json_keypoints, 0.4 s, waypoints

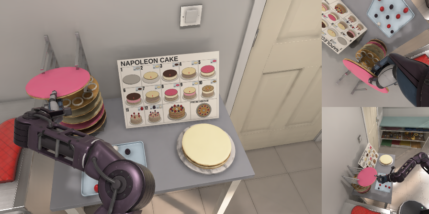R 634 -7 1173, 97 22 7, 7 1 -100, 5, tips 13 28 105, 20 46 105, 5 46 104, -8 34 49, -18 33 44. Base. Camera 140 -344 1721, 65 4 -76, 5 -100 -1
{"arm": {"points": [517.0, -33.7, 1165.1, 632.8, -7.0, 1186.1, 634.5, -6.6, 1160.8], "thumb": [12.6, 28.3, 104.5], "index": [19.7, 46.2, 105.3], "middle": [5.3, 46.4, 104.5], "ring": [-7.9, 33.7, 48.8], "little": [-17.7, 33.4, 43.8]}, "base": [0.0, 0.0, 0.000]}

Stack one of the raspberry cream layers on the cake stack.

{"arm": {"points": [437.8, -63.0, 1172.0, 553.6, -36.4, 1191.5, 555.2, -36.0, 1171.6], "thumb": [13.5, 38.4, 101.3], "index": [18.9, 41.0, 103.3], "middle": [4.6, 43.4, 102.9], "ring": [-8.8, 34.7, 47.5], "little": [-17.4, 33.3, 43.7]}, "base": [-0.2, 0.7, 0.000]}
